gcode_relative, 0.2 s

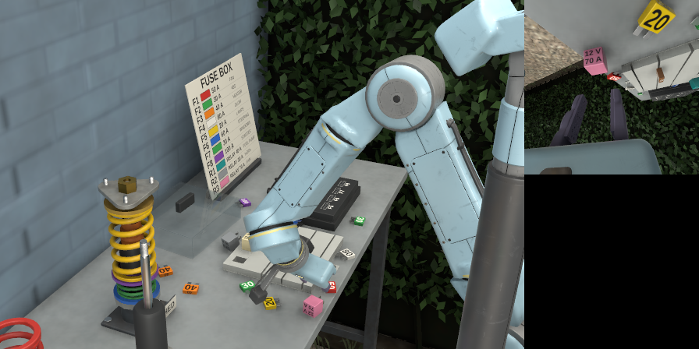R 419 155 75, 26 -51 -82, 89 45 0, 37. Base. Camera -517 670 819, 82 -37 -44, -40 -91 1

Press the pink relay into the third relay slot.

G91 G1 X0.3 Y0.3 Z-16.5 A0.0 B0.0 C0.2 S37.0
